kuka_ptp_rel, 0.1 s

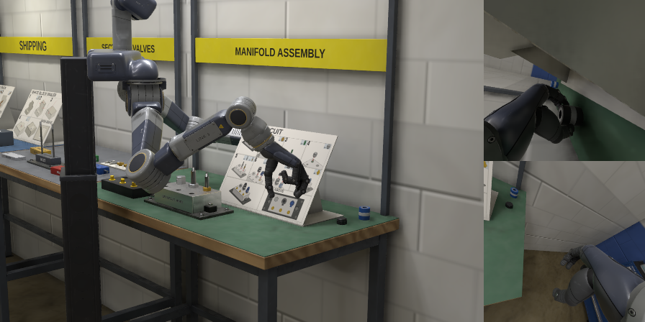R joints 89 60 -47 80 63 -87 -24, 403 -588 178, 0 0 -100, 99 -10 0, 49, tips 15 15 124, 24 79 125, 6 79 125, -10 40 66, -21 39 60. L joints 21 57 -73 55 98 -39 -95, 647 -3 34, 53 -20 -82, 5 98 -20, 35, tips 14 -21 124, 23 -71 125, 6 -72 125, -10 -40 60, -21 -40 54. Torso joints 663. Base. Camera -64 -2214 571, 21 96 -18, 98 -21 0

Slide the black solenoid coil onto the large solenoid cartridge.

L: PTP_REL {A1 0.32, A2 0.45, A3 -0.67, A4 0.46, A5 0.33, A6 0.17, A7 0.48}
L: GRIP(20.5)
L: SET_ring({ring_x 0.1, ring_y -0.5, ring_z -1.2})
L: SET_little({little_x -0.1, little_y -0.5, little_z -1.0})
